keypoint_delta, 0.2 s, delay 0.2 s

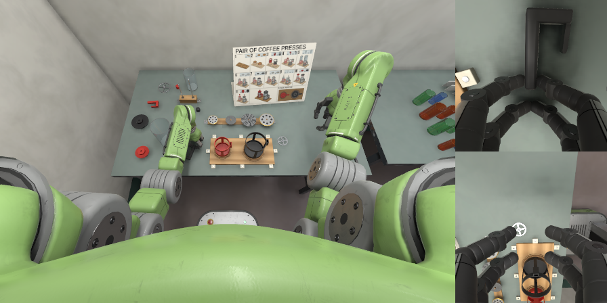R 374 590 391, 0 100 0, 1 0 -100, 34, tips 19 -25 147, 18 25 147, -18 25 147, -18 -25 147. L -172 836 417, 0 100 0, -96 0 29, 10, tips 19 12 146, 18 -14 146, -18 -6 147, -18 6 147. Base. Head 0 66. Camera 851, 0 91 40, 100 0 0

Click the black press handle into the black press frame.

R500500500500500505500500496t500500500i500500500m500500500r500500500 L500501500510500496490500502t500473485i500538477m500534474r500465474 B500500500 E500500
